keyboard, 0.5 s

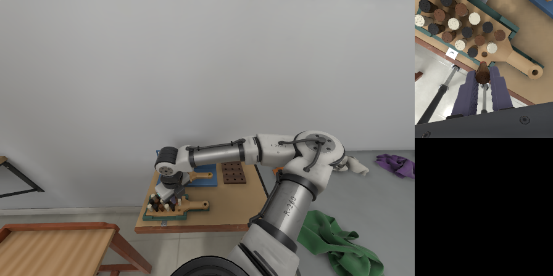R -122 512 290, -5 100 7, 69 -1 72, 17. Base. Camera 648, 0 60 80, 100 0 0

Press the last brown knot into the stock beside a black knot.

> d1 f43 w1 x17
